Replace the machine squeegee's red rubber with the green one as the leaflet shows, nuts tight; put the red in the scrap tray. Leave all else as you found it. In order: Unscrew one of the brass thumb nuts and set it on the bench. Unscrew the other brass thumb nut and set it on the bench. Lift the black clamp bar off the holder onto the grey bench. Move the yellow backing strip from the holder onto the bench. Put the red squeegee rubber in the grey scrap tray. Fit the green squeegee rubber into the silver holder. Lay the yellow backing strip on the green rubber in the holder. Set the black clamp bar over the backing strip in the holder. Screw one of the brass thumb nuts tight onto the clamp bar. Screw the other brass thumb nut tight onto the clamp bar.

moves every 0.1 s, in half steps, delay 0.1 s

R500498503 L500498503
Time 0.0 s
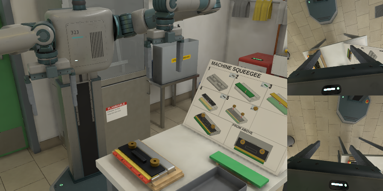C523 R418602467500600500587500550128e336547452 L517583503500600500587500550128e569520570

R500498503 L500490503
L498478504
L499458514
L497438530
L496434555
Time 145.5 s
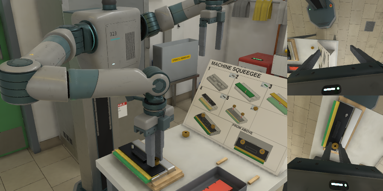C523 R505628424500600500580500559027e422553409 L569570536500600500566500575128e604513612

R500502503500642500500e508504500
R500502503500642500500
R500502503500642500500
R500502503500642500500
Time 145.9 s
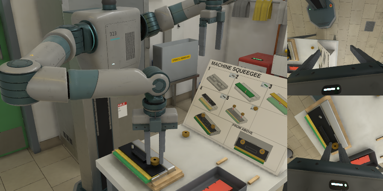C523 R505628424500600500598500483027e422553409 L569570536500600500566500575128e604513612

R500502503500642500500e506504500
R500502503500642500500
R500502503501642499500
R500502503501642499500
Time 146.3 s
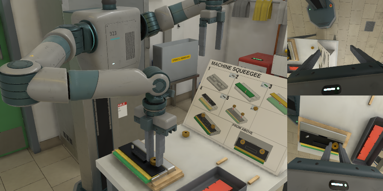C523 R505628424500600500555500417027e422554409 L569570536500600500566500575128e604513612

R500502503500642500500e506504500
R500502503500642500500
R499500501500642500500
R500500503500642500500
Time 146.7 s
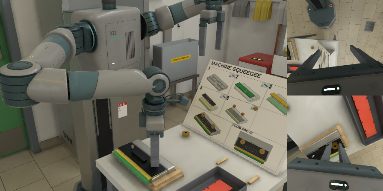C523 R505628424500600500478500402027e421555409 L569570536500600500566500575128e604513612

R499500501500642500500e506504500
R500500503500642500500
R500500503500644500500
R500502503500644500500
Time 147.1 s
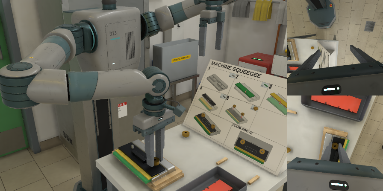C523 R505628424500600500414500449027e421555409 L569570536500600500566500575128e604513612

R500502503500642500500e508504500
R500502503500642500500
R500502503500642500500
R500502503500642500500
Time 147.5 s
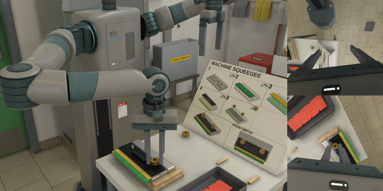C523 R505628424500600500407500537027e421556409 L569570536500600500566500575128e604513612

R500502503500634500500
R500502503500598500500e503504500
hold
hold
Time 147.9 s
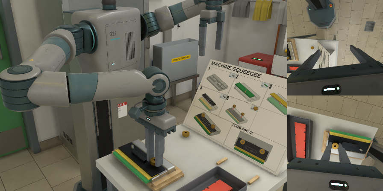C523 R505628424500600500443500582027e421557409 L569570536500600500566500575128e604513612

hold
hold
hold
R500496503500492500511
R499492501500478500500
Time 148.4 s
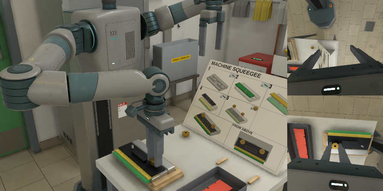C523 R505628424500600500447500585027e421557409 L569570536500600500566500575128e604513612

R499492501500440500500
R499492501500402500500
R499496501500374500500
R499498501500362500500e501494499
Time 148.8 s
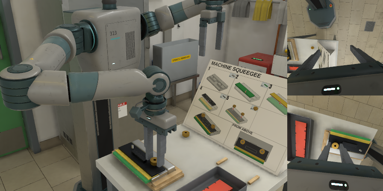C523 R505628424500600500421500561038e421556409 L569570536500600500566500575128e604513612

R499498501500358500500
R499498501500358500500
R500496503500358500500
R500498503500358500500e506494500
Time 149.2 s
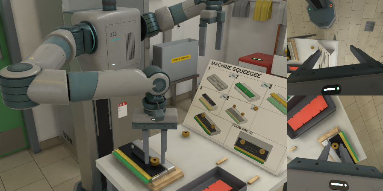C523 R505628424500600500401500485038e421556409 L569570536500600500566500575128e604514612

R500498503500358500500
R499498501500358500500
R499500501501358499500
R499498501501358499500
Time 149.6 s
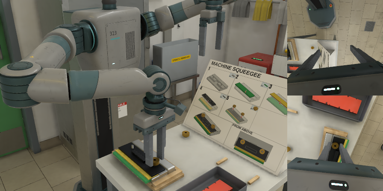C523 R505628424500600500443500418038e422555409 L569570536500600500566500575128e604513612

R499498501501358499500e506494500
R499498501500358500500
R500498503499358499500
R500498503499356499500
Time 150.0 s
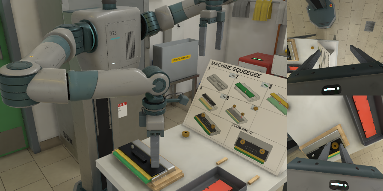C523 R505628424500600500520500402038e421554409 L569570536500600500566500575128e604513612

R499498501500356500500
R499498501500358500500e504492499
R499498501500358500500
R500498503500358500500
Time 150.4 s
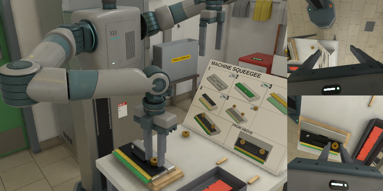C523 R505628424500600500585500447038e421553409 L569570536500600500566500575128e604514612

R499496501500358500500
R499498501500358500500
R499498501500358500500e508496500
R499498501500358500500
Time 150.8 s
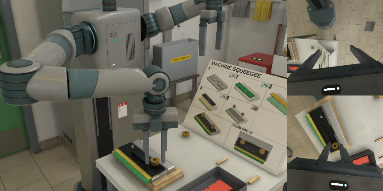C523 R505628424500600500597500525038e421553409 L569570536500600500566500575128e604514612

R499498501499358499500
R499500501499358499500
R499498501499358499500e506498500
R500498503500364500500
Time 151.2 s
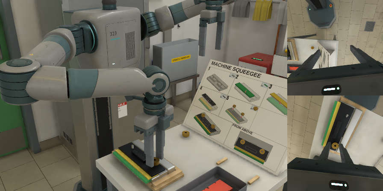C523 R505628424500600500548500588038e421553409 L569570536500600500566500575128e604513612

R500498503500402500500
R500498503500446500462
R499498501
R499498501500504500500
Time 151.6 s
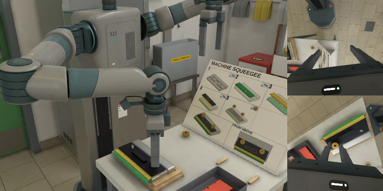C523 R505628424500600501498499600028e421552409 L569570536500600500566500575128e604513612

R499498501500546500500
R499498501499592501500
R499498501499626501500e504498499
R499498501500638500500
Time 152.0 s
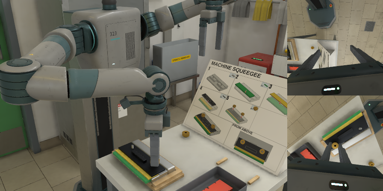C523 R505628424500600500527500596028e422553409 L569570536500600500566500575128e604513612

R499498501500642500500
R499498501500644500500
R499498501500644500500
R500498503500644500500e506502500
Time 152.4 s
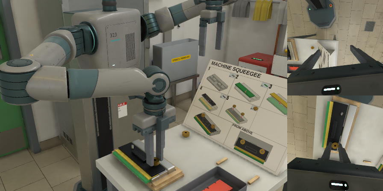C523 R505628424500600500588500547028e421553409 L569570536500600500566500575128e604514612

R500498503500644500500
R500498503500644500500
R500498503500644500500
R500498503500644500500e508502500
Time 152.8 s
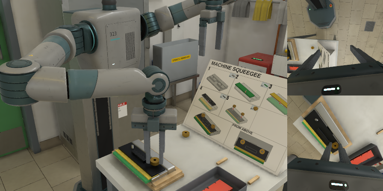C523 R505628424500600500595500468028e421554409 L569570536500600500566500575128e604513612

R500498503500644500500
R500498503500644500500
R500498503500644500500
R500498503500644500500e508502500
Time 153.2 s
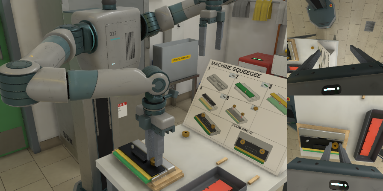C523 R505628424500600500541500409028e421554409 L569570536500600500566500575128e604513612

R501498501501644499500
R501498501501644499500
R501498501501644499500
R501498501501644499500e503506500
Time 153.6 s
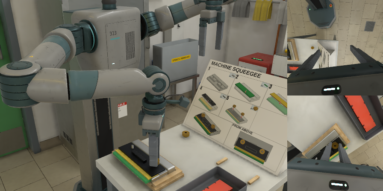C523 R505628424500600500452500412028e421555409 L569570536500600500566500575128e604513612

R501498501501644499500
R500498500500644500500
R500498500500644500500e506502500
R500498500500644500500
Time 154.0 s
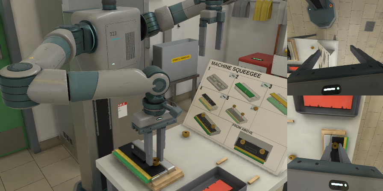C523 R505628424500600500406500466028e422556409 L569570536500600500566500575128e604513612

R500498500499644499500
R500498500499644499500
R500498500500644500500e506502500
R500498500500638500500
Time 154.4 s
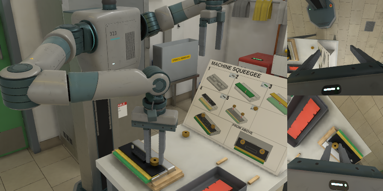C523 R505628424500600500411500545028e421557409 L569570536500600500566500575128e604513612

R499498501500600500500
hold
hold
R499498501
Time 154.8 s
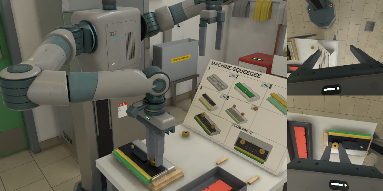C523 R505628424500600500447500585028e421556409 L569570536500600500566500575128e604513612

hold
hold
R499498501500494500510
R499496501500480500500
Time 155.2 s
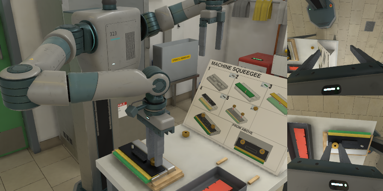C523 R505628424500600500446500584038e421556409 L569570536500600500566500575128e604513612

R499496501500442500500
R499496501499402499500
R499498501499374499500e506496500
R499498501499362499500
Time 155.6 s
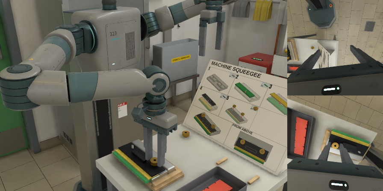C523 R505628424500600500415500553038e421556409 L569570536500600500566500575128e604513612

R499498501500358500500
R500498503500358500500
R500498503500358500500e504492499
R500498503499358499500
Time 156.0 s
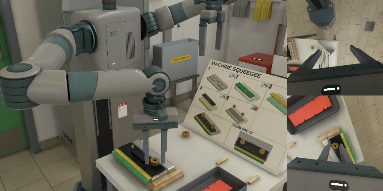C523 R505628424500600500403500475038e421556409 L569570536500600500566500575128e604513612

R499498501499358499500
R499496501500358500500
R499498501500358500500
R500498503500358500500e506498500
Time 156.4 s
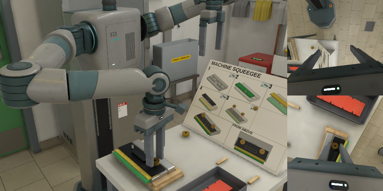C523 R505628424500600500451500413038e421555409 L569570536500600500566500575128e604514612

R500498503500358500500
R499498501500358500500
R499498501500358500500e501492499
R499498501500358500500
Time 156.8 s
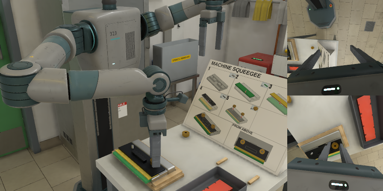C523 R505628424500600500530500405038e422554409 L569570536500600500566500575128e604513612

R499498501500356500500
R499496501500356500500
R499498501500358500500
R499498501500358500500e506496500
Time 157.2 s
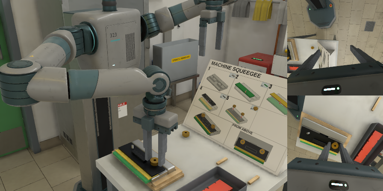C523 R505628424500600500590500456038e421554409 L569570536500600500566500575128e604514612

R499498501500358500500
R499498501500358500500
R500500503500358500500
R500498503500358500500e501496499
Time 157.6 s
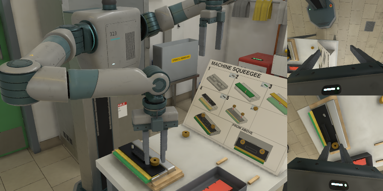C523 R505628424500600500594500535038e421553409 L569570536500600500566500575128e604513612

R500498503500358500500
R499498501500358500500
R499498501500358500500e506496500
R499498501500364500500
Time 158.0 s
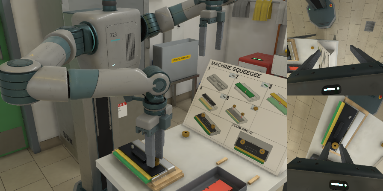C523 R505628424500600500539500592038e422553409 L569570536500600500566500575128e604514612

R499498501499402499500
R499500501499446499462
R499498501
R499498501500504500500
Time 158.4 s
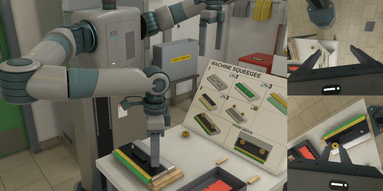C523 R505628424500600500497500600029e421552409 L569570536500600500566500575128e604513612

R499498501500546500500
R499498501500592500500
R499498501500626500500e506500500 Le499502496
R499498501500640500500
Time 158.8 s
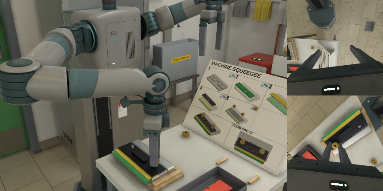C523 R505628424500600500536500593029e421553409 L569570536500600500566500575128e604513612

R500498503500642500500
R500498503500644500500
R500498503500644500500e508502500
R500498503500644500500
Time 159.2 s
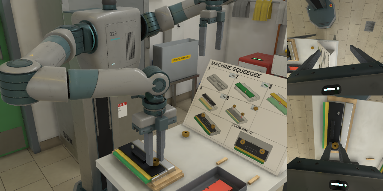C523 R505628424500600500593500538029e422553409 L569570535500600500566500575128e604513612

R500498503500644500500
R500498503500644500500
R500498503501644499500e503504500
R500498503501644499500
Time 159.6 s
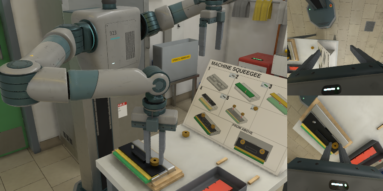C523 R505628424500600500591500458029e422554409 L569570535500600500566500575128e604513612

R500498503500644500500
R500498503500646500500
R500498503500646500500e506502500
R500498503501644499500
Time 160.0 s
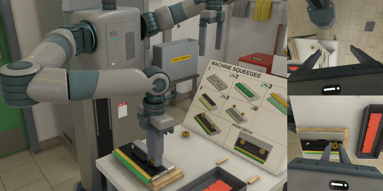C523 R505628424500600500530500405029e422555409 L569570535500600500566500575128e604513612

R500498503500644500500
R500498503500644500500
R500498503500644500500e506504500
R501498501500644500500
